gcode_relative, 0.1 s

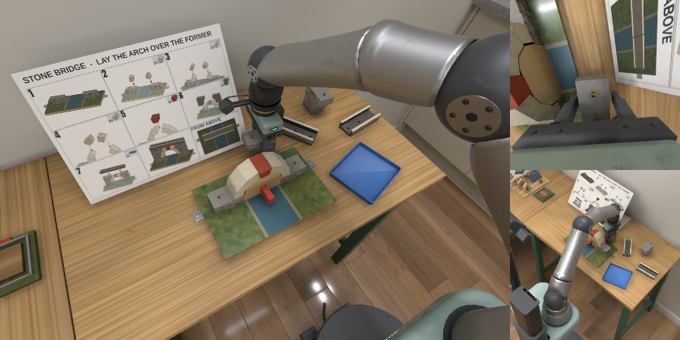R 637 133 51, 1 0 -100, 99 -12 1, 62. Camera 247 386 598, 48 -29 -82, -48 -88 3

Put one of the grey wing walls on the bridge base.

G91 G1 X0.0 Y0.0 Z0.0 A0.0 B0.0 C0.0 S10.4
